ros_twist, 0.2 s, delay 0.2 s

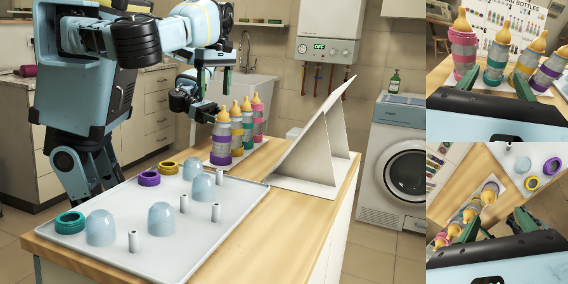R 410 -217 218, 1 0 -100, -77 -64 0, 75. L 440 -33 91, 89 -42 -18, -43 -90 -1, 74. Base. Camera 509 -1300 416, -8 95 -31, 99 10 5

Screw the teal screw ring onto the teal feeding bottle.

right_twist: {linear: {x: -0.114, y: -0.209, z: -0.009}, angular: {x: 0.00, y: 0.01, z: 0.53}}
right_gripper: {position: 0.075}
left_twist: {linear: {x: 0.000, y: 0.000, z: 0.000}, angular: {x: 0.00, y: 0.00, z: 0.00}}
left_gripper: {position: 0.074}
cmd_vel: {linear: {x: 0.000, y: 0.000}, angular: {z: 0.00}}
